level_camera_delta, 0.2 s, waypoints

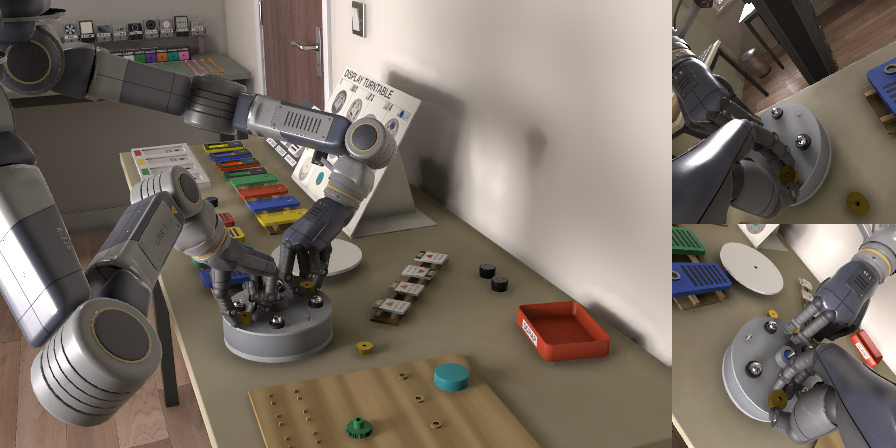R -143 532 1015, 0 100 -1, 75 1 66, 15, tips 15 32 124, 24 63 125, 6 61 123, -10 40 62, -21 39 57. L -55 532 1116, 0 100 0, 82 0 57, 17, tips 15 -31 124, 24 -64 125, 6 -63 125, -10 -41 62, -21 -39 55. Base. Camera 596, -1 36 93, 100 2 0

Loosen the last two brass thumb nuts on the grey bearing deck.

R501500500501452500485t502518494i499490497m500496498r500500497l501500498 L500500501500452500485t502486495i499507498m500506498r500500497l500500499 B500500500
